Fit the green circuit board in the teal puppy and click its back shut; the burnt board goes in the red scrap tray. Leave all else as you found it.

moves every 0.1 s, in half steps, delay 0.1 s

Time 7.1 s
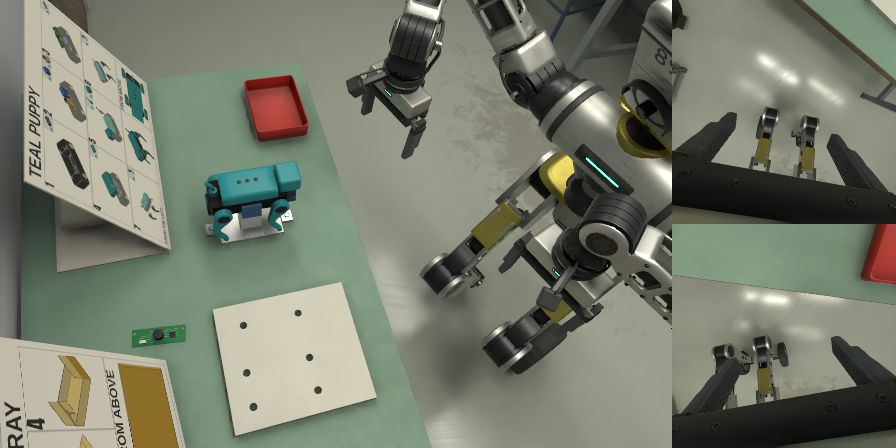C560 R545691412500600500439500580110e570634480 L598683330500600500439500579110e656651294

hold
B505500498
B517500494
B532500489
B546499485
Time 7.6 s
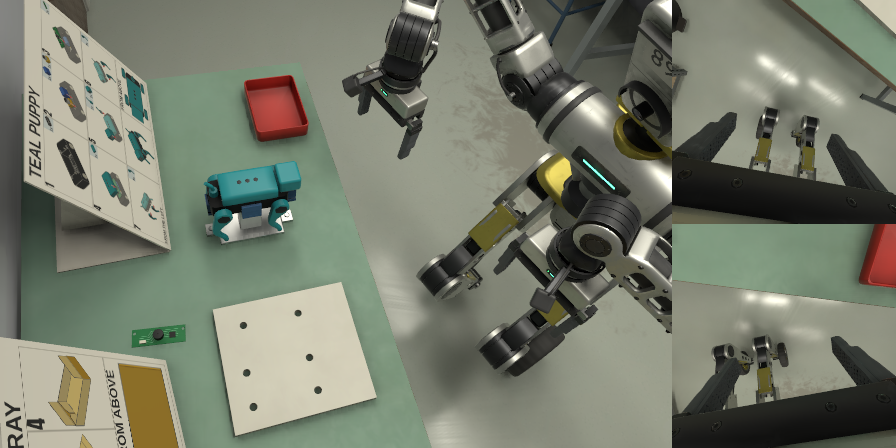C560 R542690411500600500440500580110e568634479 L594683328500600500440500580110e653651293

B554499482
B557499481
B553499482
B543499485
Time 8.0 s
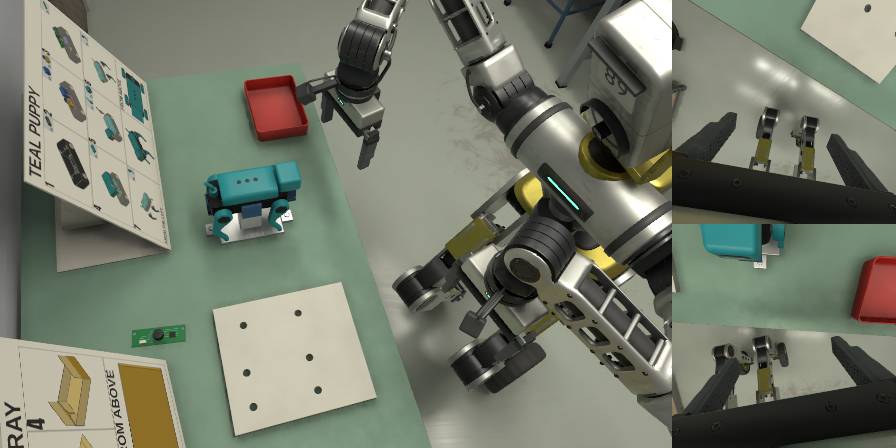C560 R523691404500600500445500583110e554635471 L571683319500600500444500583110e630651281

B529500490
B513500495
B506500492
B510500479
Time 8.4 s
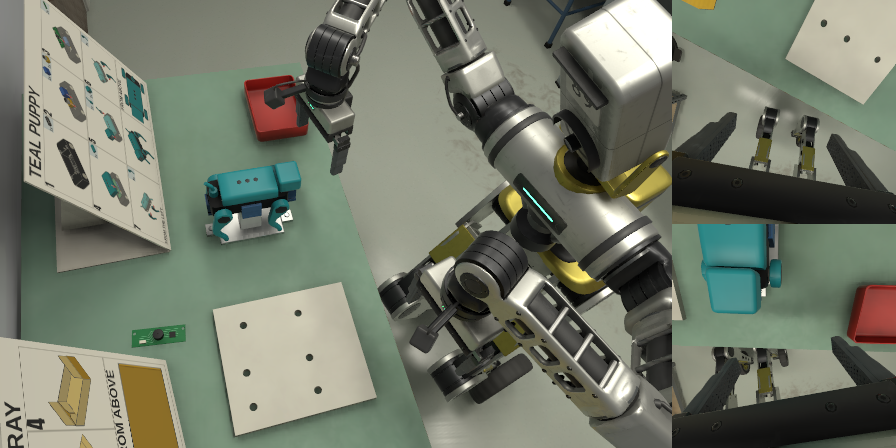C560 R514691401500600500447500585110e545634466 L559683314500600501447500585110e614651274

B521499463
L496502500 B531499449
R498502502 B537498438
R500500502 L498500502 B541498431
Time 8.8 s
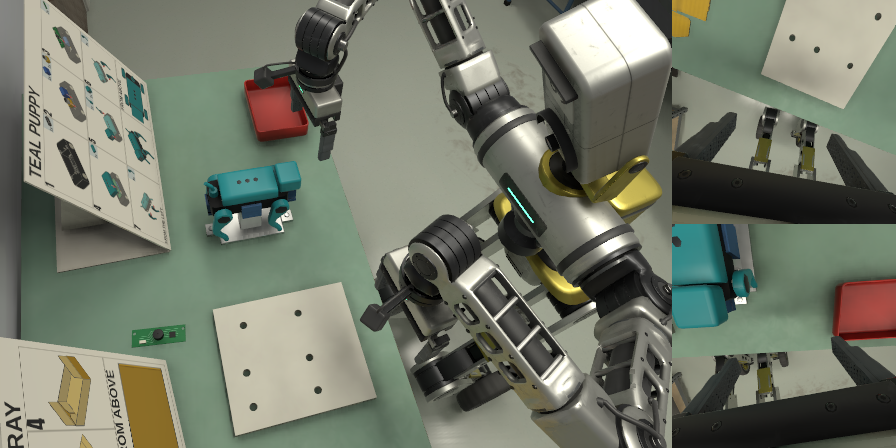C560 R509691410500600500457500590110e547634470 L543683319500600500457500590110e597651272

B543497429
B542497431
B538498436
B532498445
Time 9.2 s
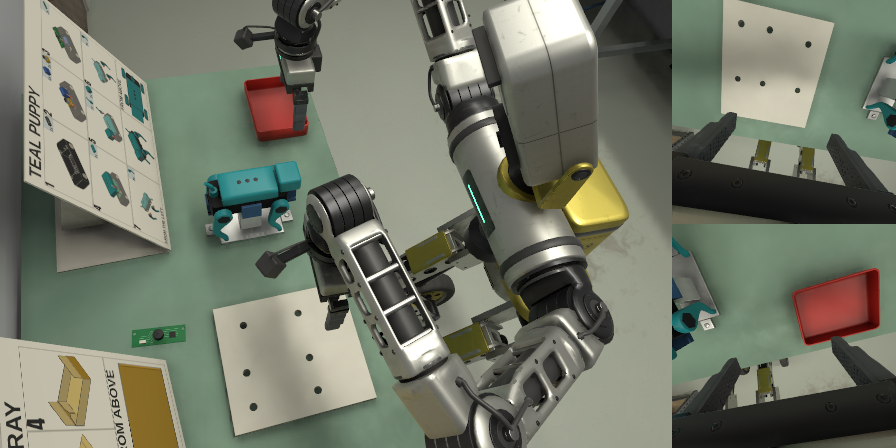C560 R501691425500600500475500597110e550635478 L518683329500600500474500597110e558651274

B525499457
B516499472
L502500498 B507500488
R500498498
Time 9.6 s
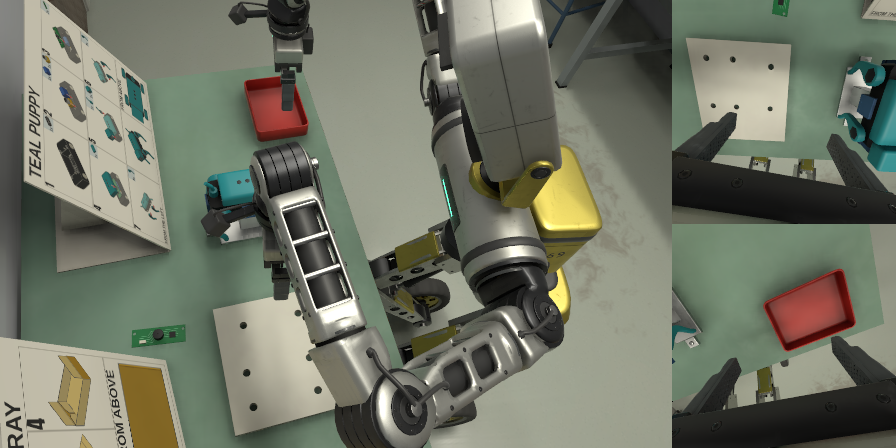C560 R497691437500600500488500599110e553635483 L501683340501600500488500599110e533651279

R500500498
L500500498
hold
hold
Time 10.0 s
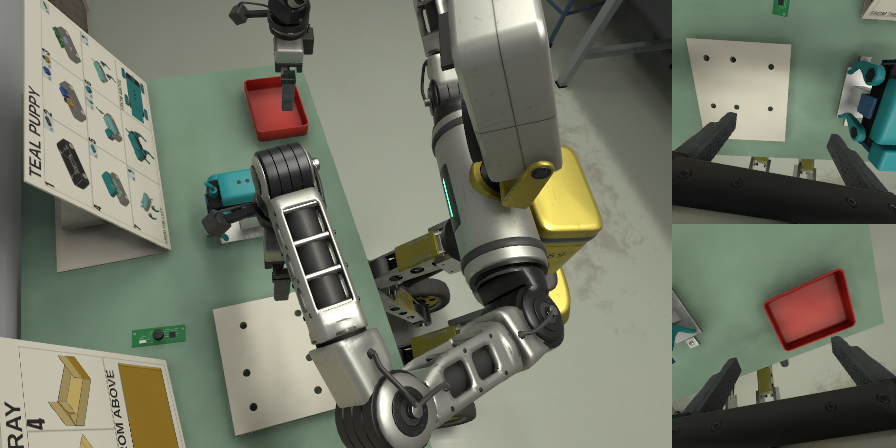C560 R497691437500600500488500599110e553635483 L501683339500600500487500599110e533651279

hold
Re505490495
Re512472481
Re520460470
Re520456464
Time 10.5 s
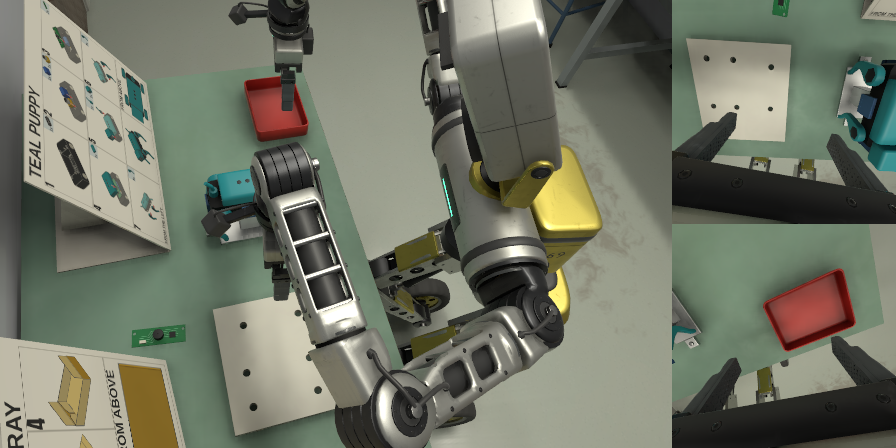C560 R497691437500600500488500599110e554632481 L501683339500600500487500599110e533651279

Re521456460
R500500500500500500470e519458460 L500500500500500500460
R516504500484500498500e525502513 L500500500500500500460
R538510499462498495500e532568582 L500500500500500500460
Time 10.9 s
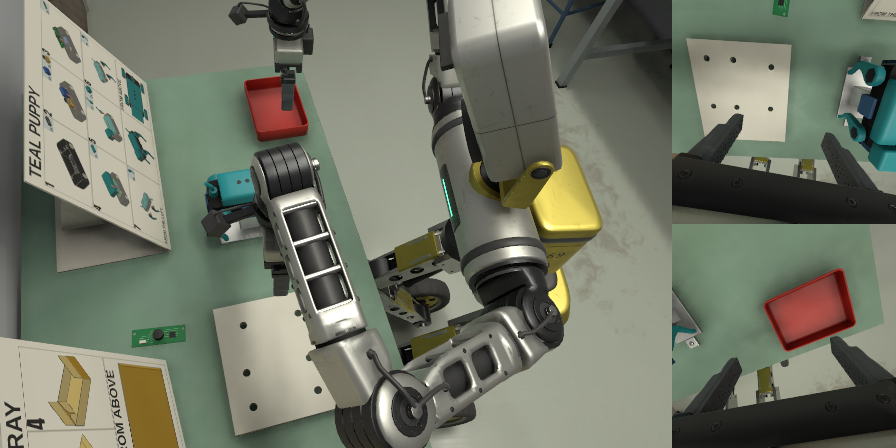C560 R497691437500600499488501599092e558623473 L501683339500600500487500599080e533651279

R554516500448496496500e543614614 L500500502500500500460
R557516499444496495500e548632604 L500500502500500500460
R549510494446496494500e541632581 L500500500500500500470
R539506491450496494500e532612554
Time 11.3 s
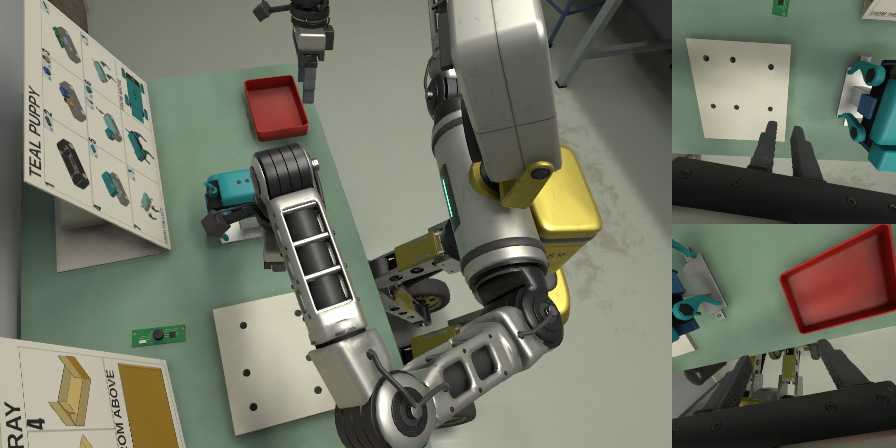C560 R508694436503593462486538592080e567643493 L501683339500600500487500599004e533651279

R532504486456496495500e533572530
R527500475464496496500e522546515
R520496470474494497500e505542511
R506496468492496499500e469556508
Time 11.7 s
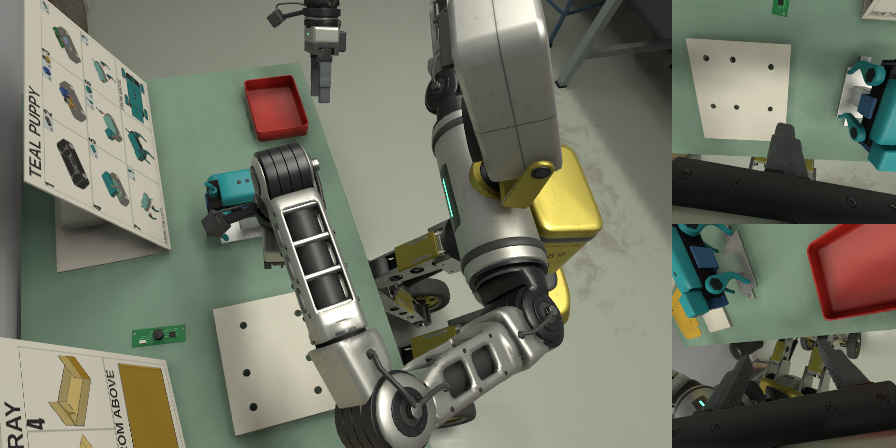C560 R515694432507577437485564576080e573660501 L501683339500600500487500599000e533651279

R495496475504498500500e442588509 L500498500
R489494476510498501500e410620497
R487492474512498501500e399604482
R487494470514500502500
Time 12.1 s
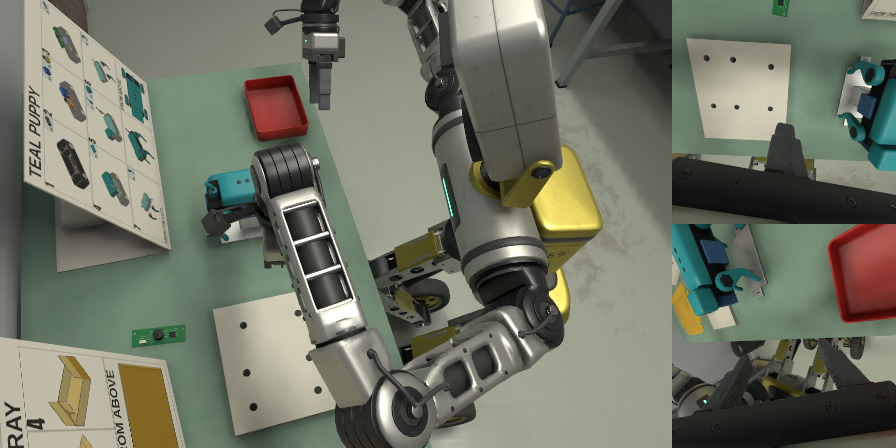C560 R513693426508578438483562577080e562678502 L501683339500600500488500599000e533651279

R489494471514498504500
R480490463514496504500 L501498510505502507500e507494495
R465482441522496505500e376510427 L502500532516508518500e512494487
R453474420528496505500e368472410 L504498551525514529500
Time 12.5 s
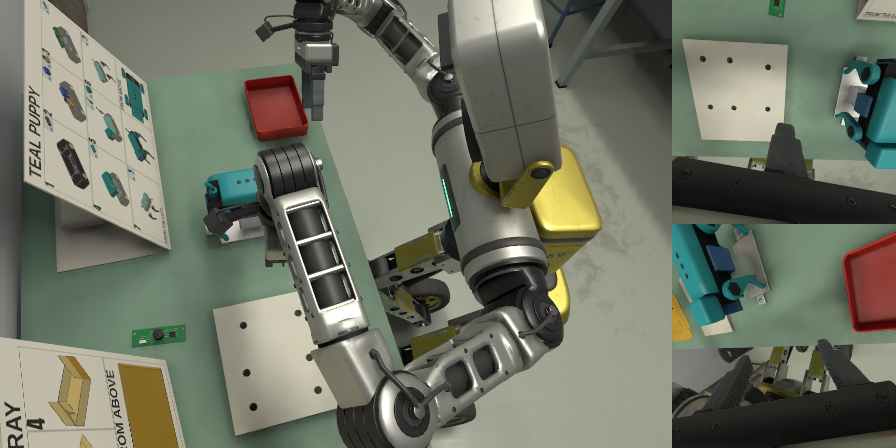C560 R510691419508585448481553583080e543690494 L501683341497600503489497599000e534651279

R448472411528496505500e390438410 L505496559530516536500
R446472411526496505500e416420413 L506496565532516536500e510508485
R446474411526496505500e432410409 L506494569532518536500e506520481
R446478411529496508500e447402403 L506492571534518536500e502524484
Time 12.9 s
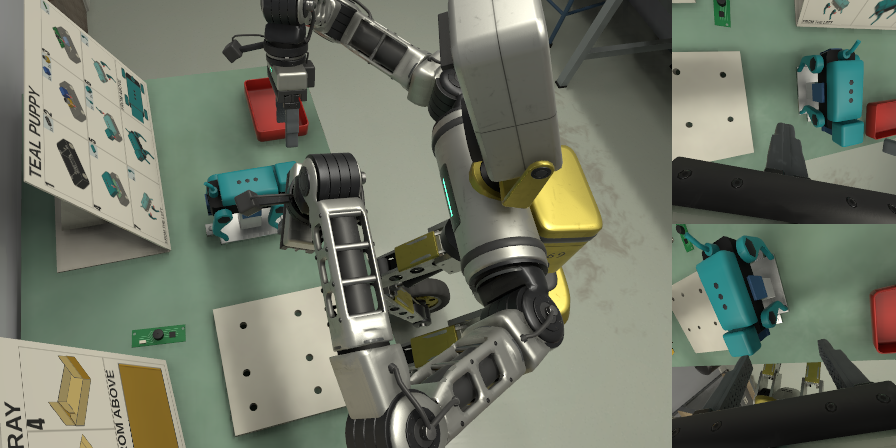C560 R498685401506594467477534591080e518679475 L502682354474593525504475597000e536652275

R446484415537494508500e461396391 L504492569534516536500
R449492423539492509500e477398387 L502490567532516536500
R456502434531494508500e492422402 L501490563532518536500
R468506450519496506500e499450427 L499490560534518536500
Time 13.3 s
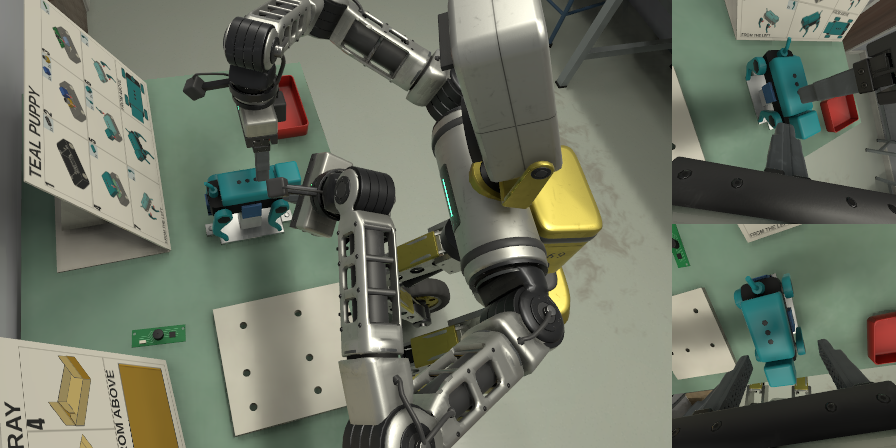C560 R488682384502600494471506596080e509658452 L503681369456575550525457587000e536656272

R483506474508498503500e500476464 L495490558534518536500
L495490556532516536500
L496490552528514532500
L499492542521512525500
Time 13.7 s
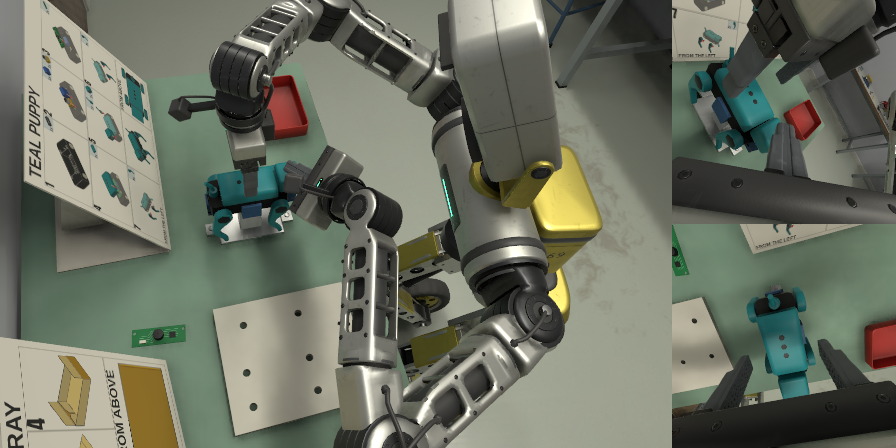C560 R484683379500600501470500596080e509651442 L502678381447548570547448571000e534664271

L499496522512506514500
L499498506503502504500
hold
hold
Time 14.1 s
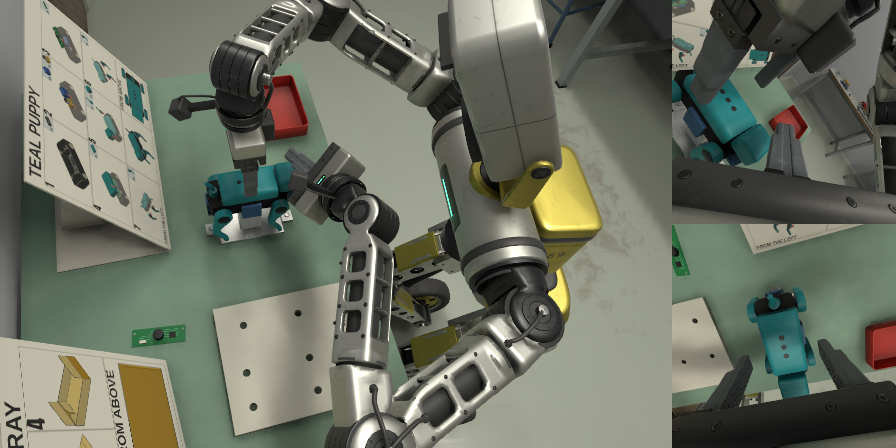C560 R484683379500600500470500596080e509651443 L502677385447538576555447565000e532670272

R502524500e503496508 L502522500
R504548500e502502514 L504540500
R504554500e498512514 L504540500
R502548500 L502526500
